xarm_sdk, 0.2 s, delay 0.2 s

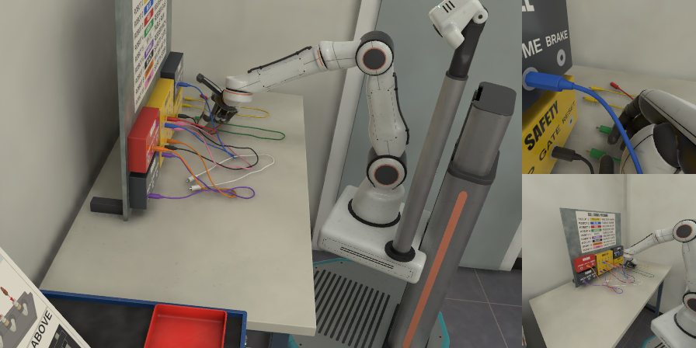R 705 17 19, 48 13 -87, 27 -96 1, 8, tips 25 46 154, 25 88 157, 9 62 105, -14 57 93, -30 55 85. Base. Camera -102 1473 918, 30 -78 -55, -90 -42 11
arm.set_servo_cartesian([705.3, 17.2, 19.2, 179.6, -29.6, 15.8])
arm.set_gripper_position(49)
arm.move_thumb(24.6, 45.9, 154.3)
arm.move_index(24.8, 88.2, 156.8)
arm.move_middle(9.0, 61.8, 105.3)
arm.move_ring(-14.2, 57.4, 93.4)
arm.move_little(-30.1, 55.2, 84.7)
base.move(0.0, 0.0, 0.0)

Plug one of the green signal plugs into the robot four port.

arm.set_servo_cartesian([703.6, 25.1, 18.9, 179.6, -29.6, 15.8])
arm.set_gripper_position(52)
arm.move_thumb(24.3, 45.7, 155.0)
arm.move_index(24.7, 87.9, 156.6)
arm.move_middle(8.9, 62.0, 105.6)
arm.move_ring(-14.3, 57.9, 92.5)
arm.move_little(-30.0, 55.6, 84.4)
